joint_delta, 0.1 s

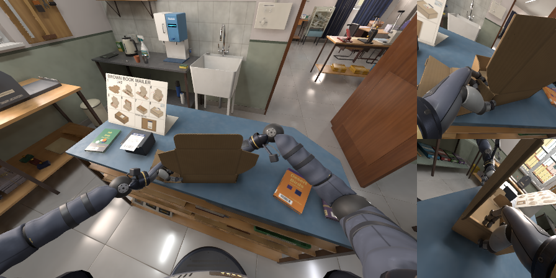R joints 39 36 -40 93 89 -76 -56, 496 -109 53, 0 17 -99, -1 99 17, 36, tips 15 21 124, 24 72 125, 7 72 125, -10 40 66, -21 39 60. L joints 11 59 -44 114 88 -12 30, 447 120 50, -3 -88 -47, -100 5 -4, 24, tips 16 -19 125, 17 -74 125, 7 -43 65, -10 -41 58, -22 -41 53. Torso joints 725. Base. Head 0 46. Camera 129 1 588, 70 0 -72, 0 -100 0

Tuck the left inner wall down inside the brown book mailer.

R500499501495502499496499t500500500i500498500m499499500r500501500l500500500 L500495497495503495501486t500494499i498504500m500499500r500499498l500499498 B500500500
